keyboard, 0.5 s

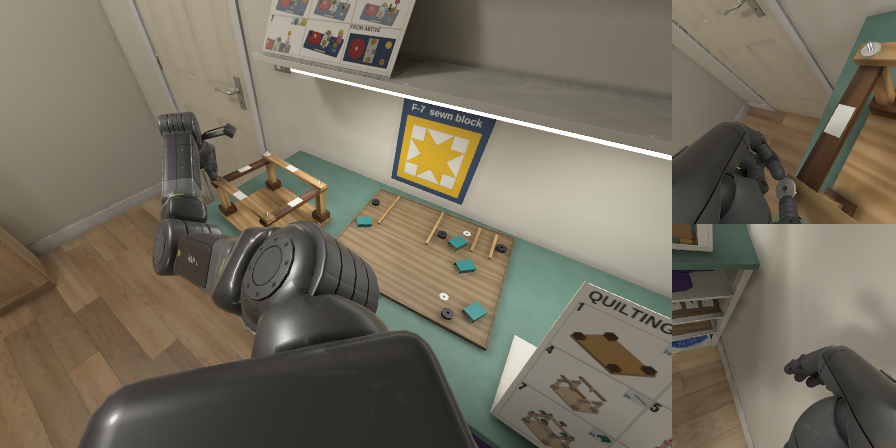R 356 417 -397, -26 97 0, 97 26 2, 96, tips 15 -12 123, 21 106 124, 4 106 125, -13 107 122, -28 104 102. L -365 464 694, 0 100 0, 29 0 -96, 8, tips 18 -30 107, 18 -62 108, 6 -44 67, -10 -41 60, -21 -40 54. Base. Head 79 44. Camera 622, 0 69 72, 100 0 0

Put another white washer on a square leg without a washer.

L> f7 x3
